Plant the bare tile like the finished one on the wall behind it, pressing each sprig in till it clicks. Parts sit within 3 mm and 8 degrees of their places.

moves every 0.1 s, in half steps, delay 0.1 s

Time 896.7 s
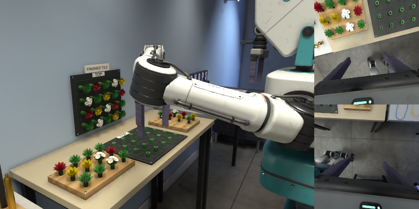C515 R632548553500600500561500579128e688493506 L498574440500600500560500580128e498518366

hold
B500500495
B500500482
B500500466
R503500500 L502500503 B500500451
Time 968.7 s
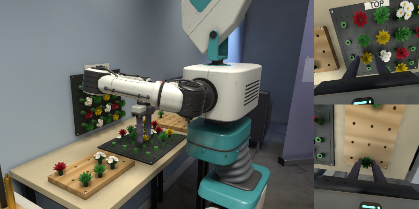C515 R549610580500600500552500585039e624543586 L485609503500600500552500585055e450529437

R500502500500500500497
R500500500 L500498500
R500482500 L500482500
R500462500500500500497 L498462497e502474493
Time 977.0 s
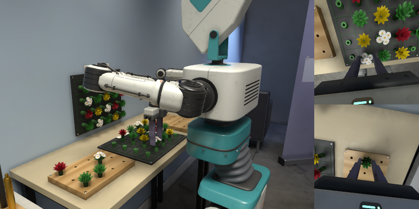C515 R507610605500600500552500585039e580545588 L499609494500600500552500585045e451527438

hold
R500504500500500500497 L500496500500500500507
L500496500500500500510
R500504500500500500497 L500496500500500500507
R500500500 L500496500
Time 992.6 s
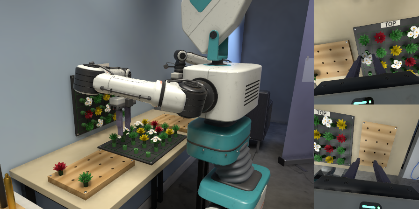C515 R532581575499600500552500585052e603535590 L462599497500600500553500585041e448525423

L500500500500500500507
hold
L500500500500500500507
hold
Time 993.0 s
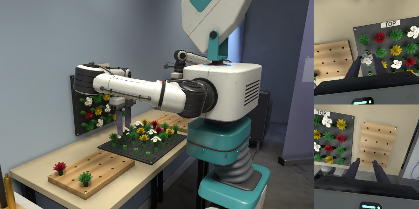C515 R532581575499600500552500585052e603535590 L462599497500600500553500585045e448525423

L500500500500500500507
hold
L500510500
L500526500
L500536500
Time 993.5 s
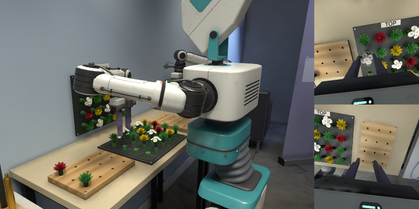C515 R532581575499600500552500585052e603535590 L462600497500600500553500585045e448526424

L500536500
L502534499
L500532500
L500526500
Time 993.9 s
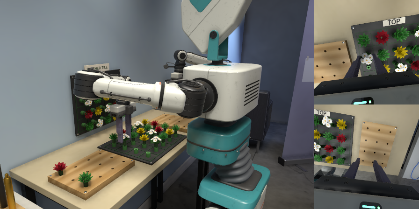C515 R532581575499600500552500585052e603535590 L463608497500600500553500585045e448529424

hold
L500506500
L500500500e501492502
L500496500
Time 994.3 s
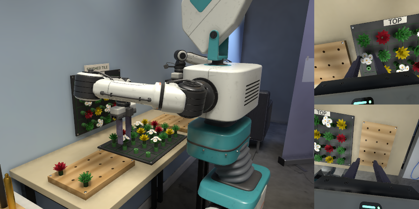C515 R532581575499600500552500585052e603535590 L462609497500600500553500585045e448531424

hold
hold
L500496500500500500510
L500496500500500500507
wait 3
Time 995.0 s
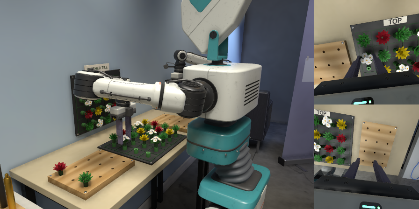C515 R532581575499600500552500585052e603535590 L462609497500600500553500585047e448530424

hold
L500490500
L500470500
L496456495
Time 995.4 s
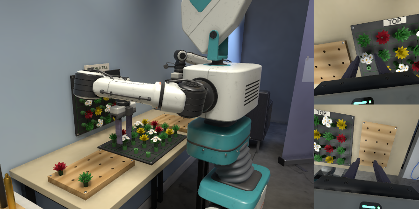C515 R532581575499600500552500585052e603535590 L462608497500600500553500585053e448529424

L490450487
L476458471
L455474446
L442490428e502500422
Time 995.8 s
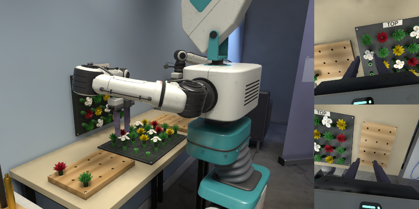C515 R532581575499600500552500585052e603535590 L461599495500600500553500585052e448525420

L434498422e506502421
L433500420
L433500420
L432500418
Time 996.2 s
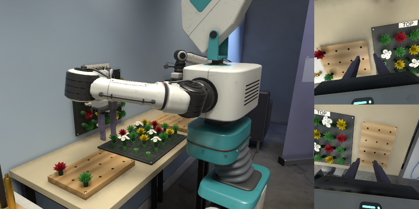C515 R532581575499600500552500585052e603535590 L446597478500600501553499585052e449527402

L432500418
L433500420
L435500419e520504450
L433502420
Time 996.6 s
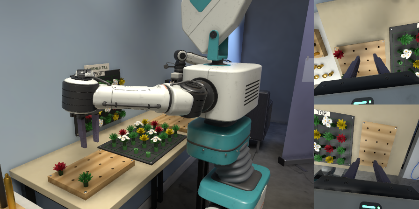C515 R532581575499600500552500585052e603535590 L431596460500600501553499585052e453530387

L433500420
L437502425
L444506432
L461510451
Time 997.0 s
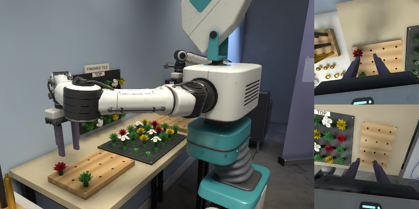C515 R532581575499600500552500585052e603535590 L417597442500600501553499585052e457532379

L483514480
L496514498
hold
hold
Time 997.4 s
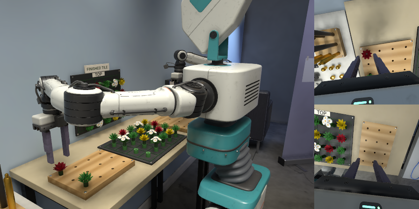C515 R532581575499600500552500585052e603535590 L412599436500600500553500585052e458533377

hold
L500520500500500500497
L500542500
L500548500
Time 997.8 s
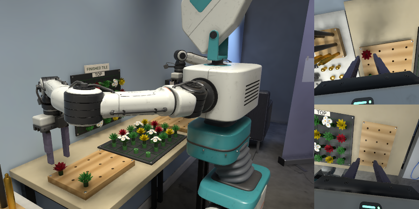C515 R532581575499600500552500585052e603535590 L412601436500600500553500585052e458534377

L500538500500500500497
L500524500
L500514500500500500497
hold
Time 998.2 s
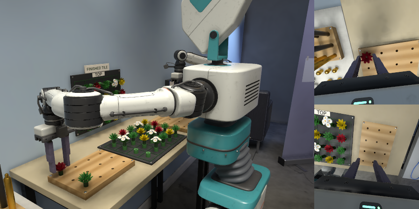C515 R532581575499600500552500585052e603535590 L412609436500600500553500585047e458536377

L500506500500500500497
hold
L500504500500500500497
L500500500
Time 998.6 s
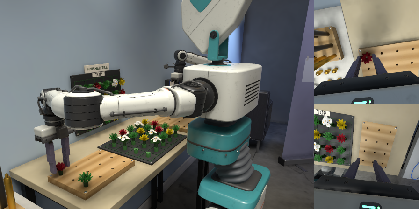C515 R532581575499600500552500585052e603535590 L412610436500600500553500585043e458536377

L500482500500500500497e502488499
L500462500
L500448500500498500497
L506446505
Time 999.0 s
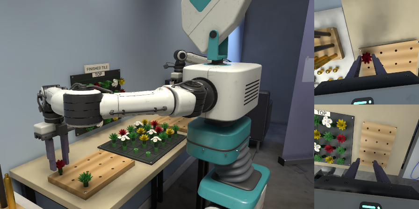C515 R532581575499600500552500585052e603535590 L412606436500600500553500585041e458534377

L532454526500500500497
L560470548
L573484558500500500497
L575492561
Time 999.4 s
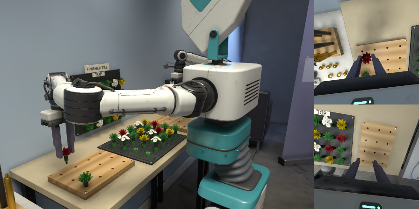C515 R532581575499600500552500585052e603535590 L417597440500600500552500585039e458532377

L575498561499500498497e487484527
L575500561
L576500563
L576500563502500499497
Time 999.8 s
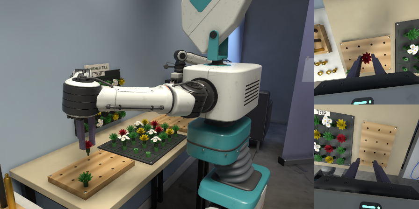C515 R532581575499600500552500585052e603535590 L433595453499600499552501585038e455529383

L575500561
L575500561
L575500561e484482559
L575500561e487478570
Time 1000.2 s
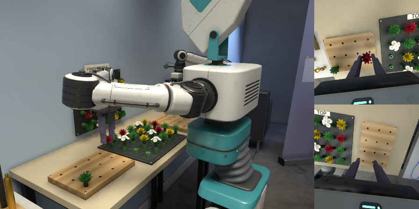C515 R532581575499600500552500585052e603535590 L452595469499600500552501585037e451527394

L575500561
L575502561
L569504556
L557508547
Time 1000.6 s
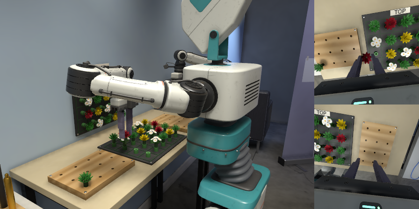C515 R532581575499600500552500585052e603535590 L468595482499600499552501585037e449524410

L533512528
L510516510
hold
hold
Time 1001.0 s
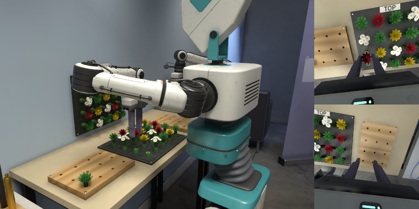C515 R532581575499600500552500585052e603535590 L476598489499600500552501585038e448524420

L500500500500502500507
L500500500500502500507
L500500500500500500507
hold
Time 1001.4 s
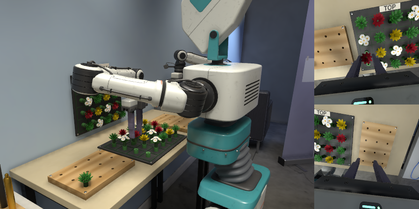C515 R532581575499600500552500585052e603535590 L476598489500600500553500585041e448524419

L500500500500500500507
hold
L499500498500500500507
hold
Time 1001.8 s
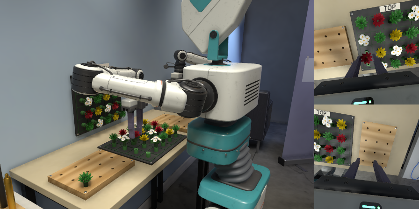C515 R532581575499600500552500585052e603535590 L476598489500600500553500585045e448524419

L500500500
L500510500500500500507
L500526500
L500536500e499508506
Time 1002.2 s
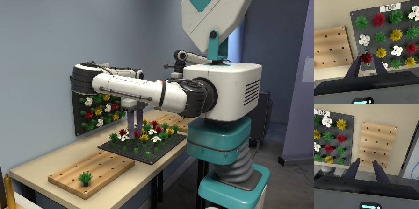C515 R532581575499600500552500585052e603535590 L476599489500600500553500585045e448525419

L500536500
L500532500
L500532500
L500526500
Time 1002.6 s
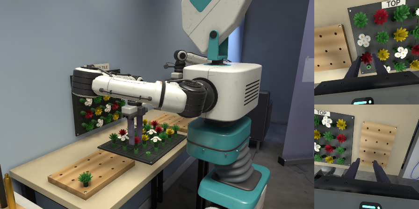C515 R532581575499600500552500585052e603535590 L476607489500600500553500585046e448527420

L500514500
L500506500
L500498500
L500496500
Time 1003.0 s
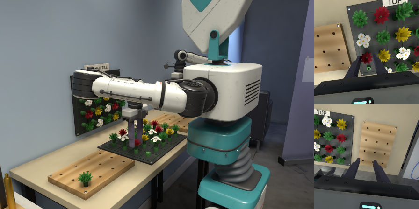C515 R532581575499600500552500585052e603535590 L476609489500600500553500585046e448528420

hold
L498494501
hold
hold
L498494501500500500510
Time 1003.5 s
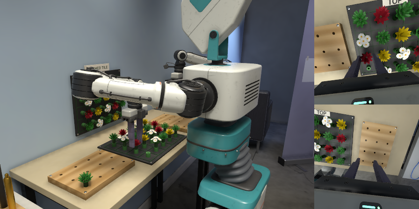C515 R532581575499600500552500585052e603535590 L476609489500600500553500585045e448529420

L498494501500500500507
hold
hold
L500492497
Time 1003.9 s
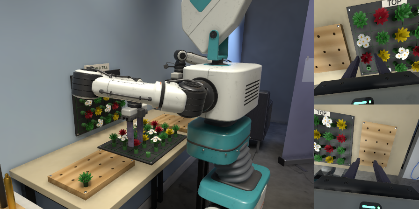C515 R532581575499600500552500585052e603535590 L476608489500600500553500585055e448528420

L500472497
L499454496
L497446492
L485456474
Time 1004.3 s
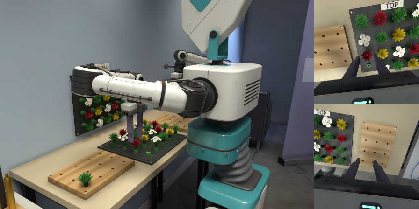C515 R532581575499600500552500585052e603535590 L476602488500600500553500585052e448526419

L469478441
L458496417e509504401
L454500407
L454500407
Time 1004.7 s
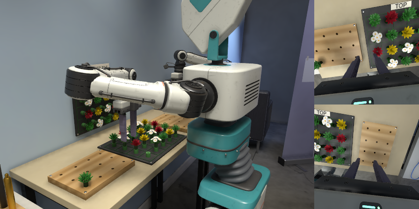C515 R532581575499600500552500585052e603535590 L469597474500600501553499585052e449525405

L451500407
L450500405
L453500406
L451500407
